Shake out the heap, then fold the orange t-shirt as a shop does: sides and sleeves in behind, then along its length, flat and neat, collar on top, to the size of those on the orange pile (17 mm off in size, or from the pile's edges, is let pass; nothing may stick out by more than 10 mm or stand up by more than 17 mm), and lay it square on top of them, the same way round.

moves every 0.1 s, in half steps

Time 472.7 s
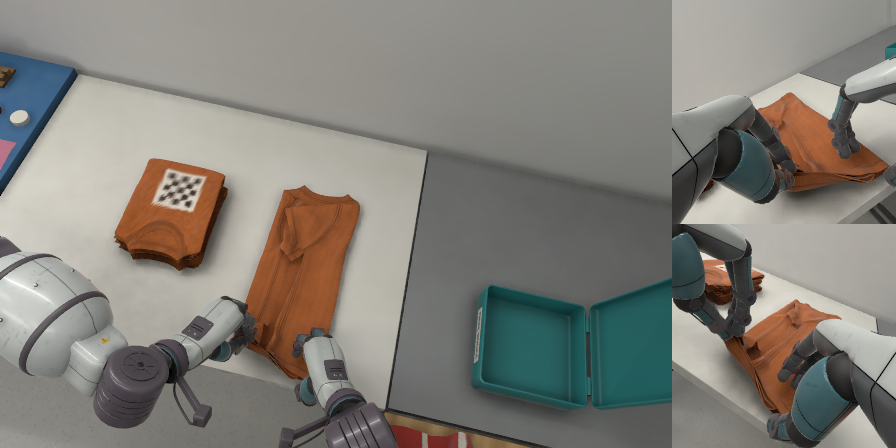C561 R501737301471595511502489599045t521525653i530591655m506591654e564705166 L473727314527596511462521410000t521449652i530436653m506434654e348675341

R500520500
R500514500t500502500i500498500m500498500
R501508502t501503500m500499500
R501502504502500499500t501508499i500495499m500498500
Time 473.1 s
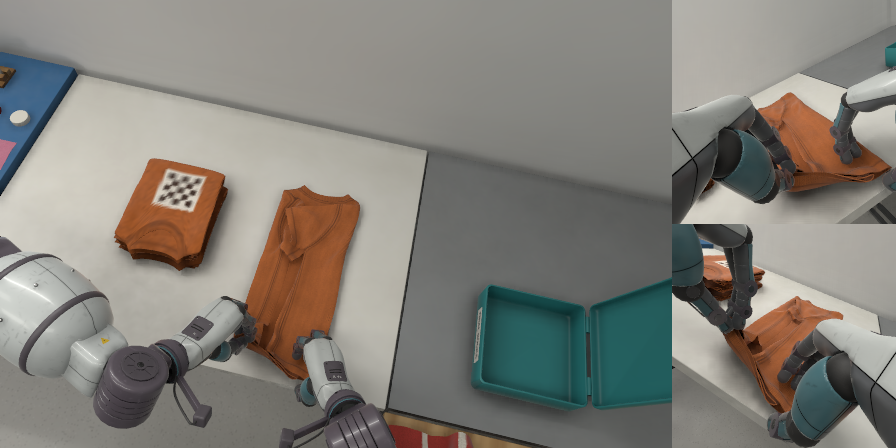C561 R501739302471595511502489599042t521528653i530589655m506589654e564705165 L473727314527596511462521410000t521449652i530436653m506434654e348675341

R500498506t500503500i500497500m500498500
R500498506t500503500i500495500m500496500
R500500506t500502500m500496500
R499500504t500503500i500495500m500496500
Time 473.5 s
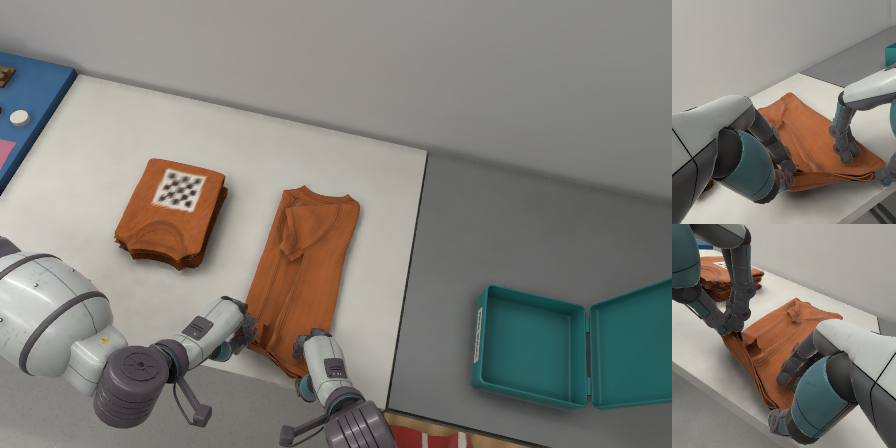C561 R501739303471595512502488599032t522532653i530584654m506585654e565705166 L473727314527596511462521410000t521449652i530436653m506434654e348675341

R499500504502500499500m500496500
R499500504t500502500i500495500m500496500
R499500504t500503500m500496500
R502500506501502502500i500495500m500496500
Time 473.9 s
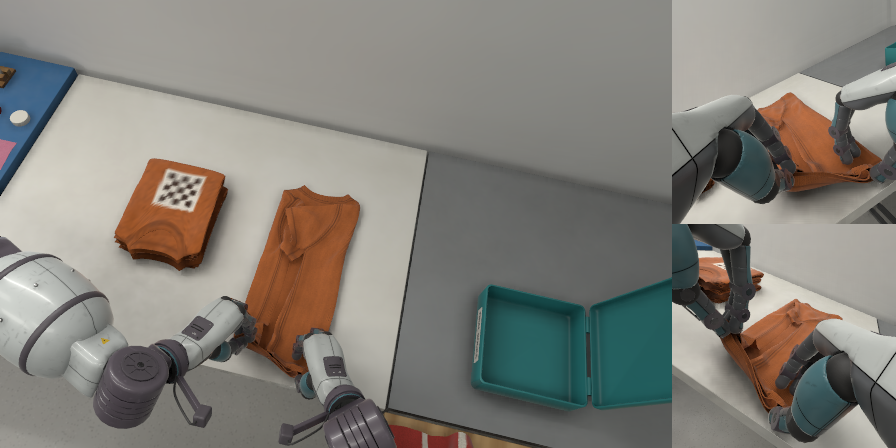C561 R501739304471595512502488599025t522535653i530579655m506580654e565704167 L473727314527596511462521410000t521449652i530436653m506434654e348675341

R502500506t499503500m500496500
R499500504502500499500t499503500i500496500m500496500
R499498504t500503500i500497500m500496500
R500498506t500505500i500495500m500496500
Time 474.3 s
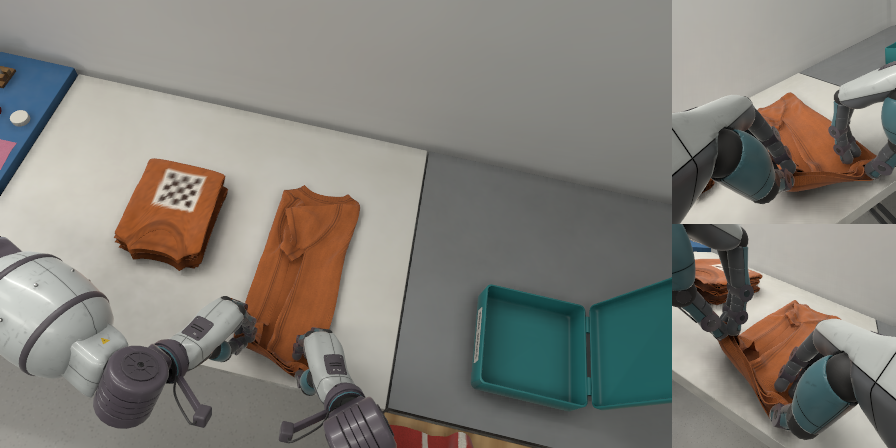C561 R501739305471595513502487599016t521538653i530574655m506575654e566704168 L473727314527596511462521410000t521449652i530436653m506434654e348675341

Rt500503500m500496500
Rt500503500i500495500m500496500
R500500500503502501500t500503500i500495500m500496500
Rt500504500i500495500m500495500
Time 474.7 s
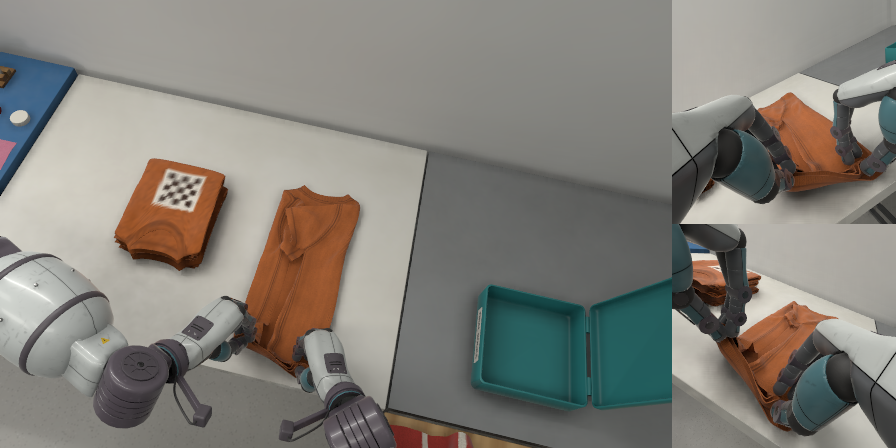C561 R501739306471594514503486599007t522542653i530568655m506570654e566704168 L473727314527596511462521410000t521449652i530436653m506434654e348675341

Ri500494500m500495500
Rt500504500i500494499m500495500
Rt500504500i500494499m500495500
Rt500504500m500495500
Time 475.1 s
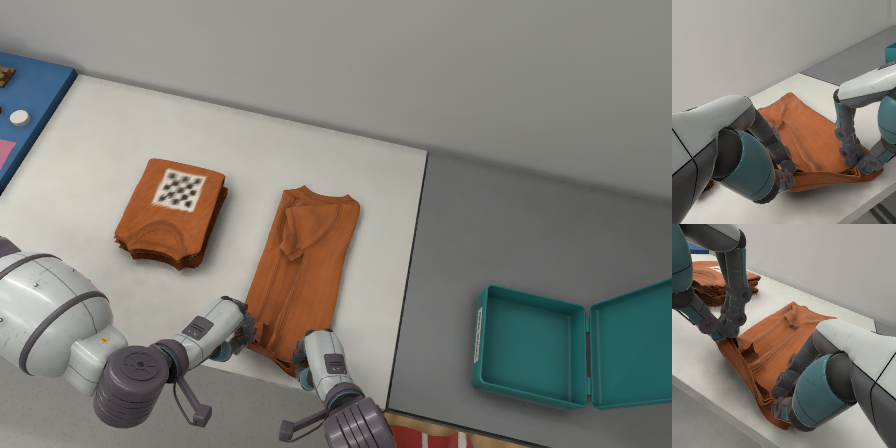C561 R501739306471594515503486599000t522545653i530564655m506565654e565704168 L473727314527596511462521410000t521449652i530436653m506434654e348675341

Rt500505500m500495500
Rt500506500
Rt500507500
Rt500508499
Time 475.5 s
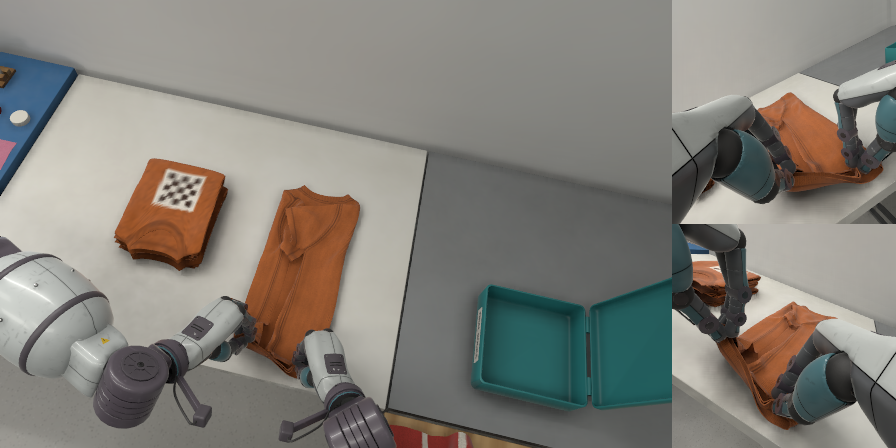C561 R501739306471594515503486599000t521548654i530562655m506562655e565704168 L473727314527596511462521410000t521449652i530436653m506434654e348675341

Rt500507498i500496499m500498499
Rt501516494i499490496m500495497
Rt503525490i499484493m501491495
Rt504529488i498482492m501491495
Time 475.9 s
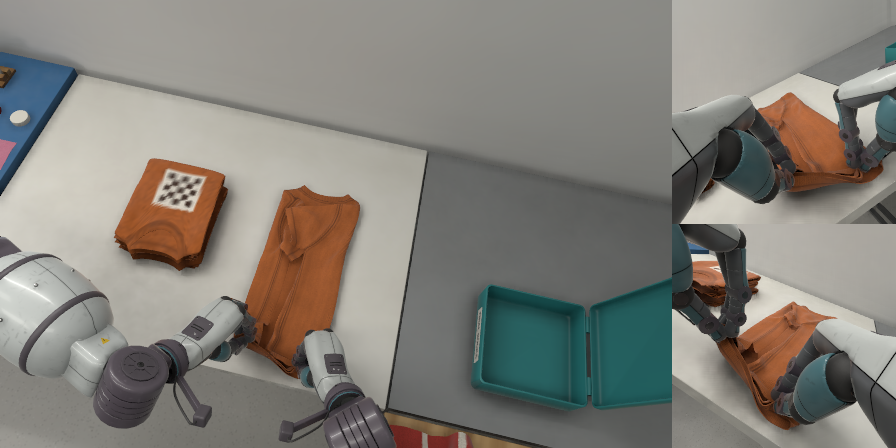C561 R501739306471594515503486599000t520549654i531559653m506560654e565704168 L473727314527596511462521410000t521449652i530436653m506434654e348675341

hold
Ri496486493
R500496500
R503490501
